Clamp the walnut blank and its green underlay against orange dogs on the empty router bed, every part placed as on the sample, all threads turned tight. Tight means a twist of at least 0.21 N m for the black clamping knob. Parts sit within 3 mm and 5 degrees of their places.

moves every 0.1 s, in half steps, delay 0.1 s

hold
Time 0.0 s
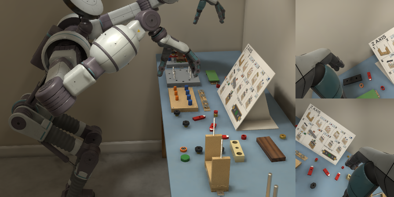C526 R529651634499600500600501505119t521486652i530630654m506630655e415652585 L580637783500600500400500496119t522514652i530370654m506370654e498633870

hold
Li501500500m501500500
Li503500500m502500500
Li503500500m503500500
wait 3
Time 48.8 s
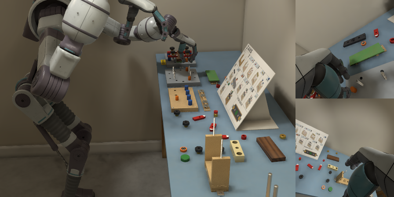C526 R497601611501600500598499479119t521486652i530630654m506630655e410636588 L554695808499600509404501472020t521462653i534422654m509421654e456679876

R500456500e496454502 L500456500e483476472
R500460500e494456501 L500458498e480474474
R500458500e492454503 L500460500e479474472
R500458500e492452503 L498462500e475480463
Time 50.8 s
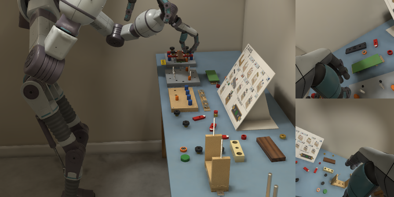C526 R501587603500600500598500478119t521486652i530630654m506630655e410621580 L556682799498600509404501472020t521462653i534422654m509421654e450674852

R502502498 B509472499
B510470499
B511468499
B511466499
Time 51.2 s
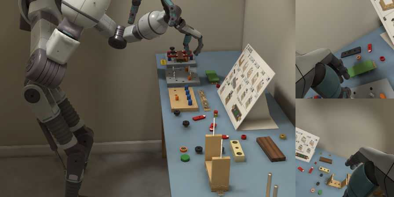C526 R505587591500600500598500478119t521486652i530630654m506630655e414621568 L561682787498600509404501472020t521462653i534422654m509421654e455674840

B512464499
B513463499
B513462499
B513460499
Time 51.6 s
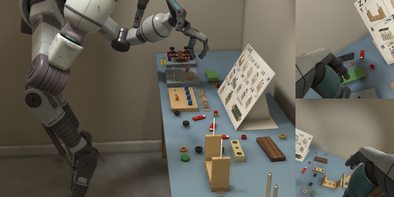C526 R510587576500600500598500478119t521486652i530630654m506630655e420621553 L567682772498600509404501473020t521462653i534422654m509421654e461674824

B514459499
B514458498
B514458498
B514459499
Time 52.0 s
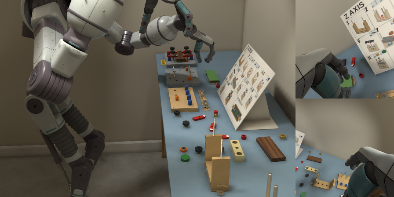C526 R516587559500600500597500477119t521486652i530630654m506630655e425621536 L574682755498600509404501473020t521462653i534422654m509421654e468674807

B514459499
B514459499
B514460498
B513461499
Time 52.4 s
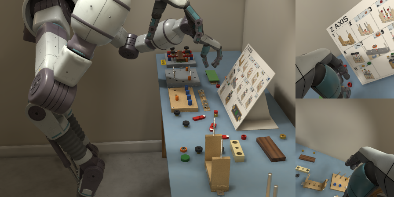C526 R522587542500600500597500477119t521486652i530630654m506630655e431621519 L580682737498600509404501473020t521462653i534422654m509421654e475674790

B512463499
B512464499
B512466499
B511468499
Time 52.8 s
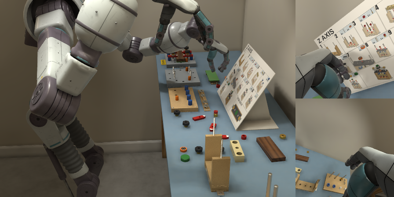C526 R527587526500600500597500477119t521486652i530630654m506630655e436621504 L586682721498600509404501474020t521462653i534422654m509421654e481674775

B510470499
B509473499
B508475499
B507478499
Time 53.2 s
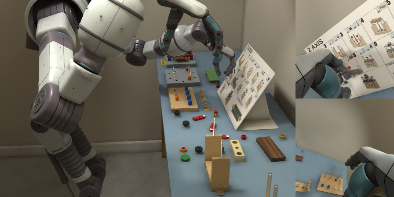C526 R531587513500600500597500477119t521486652i530630654m506630655e440621493 L591682709498600509404501474020t521462653i534422654m509421654e485674764

B506481499
B506485500
B505488500
B503491500
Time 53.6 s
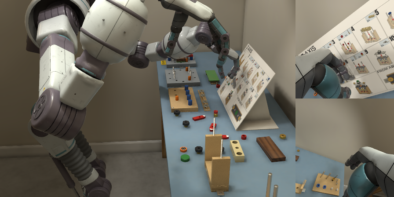C526 R534587506500600500597500476119t521486652i530630654m506630655e442621486 L593682701498600509403501474020t521462653i534422654m509421654e488674757

B502494499
hold
hold
hold
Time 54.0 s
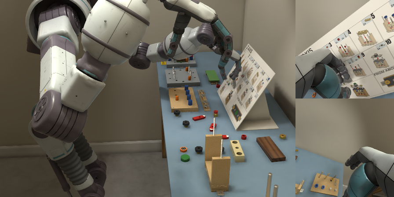C526 R534587503500600500597500476119t521486652i530630654m506630655e443621484 L594682699498600509403501474020t521462653i534422654m509421654e489674755

hold
hold
hold
L498484500t500502500i500499500
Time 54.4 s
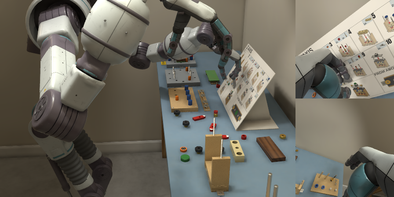C526 R534587504500600500597500476119t521486652i530630654m506630655e443621484 L594682699498600509403501474020t521462653i534422654m509421654e489674755

L496468502500502500500
L485466505500508500500
L469478507498514500500
L445494511496526500500
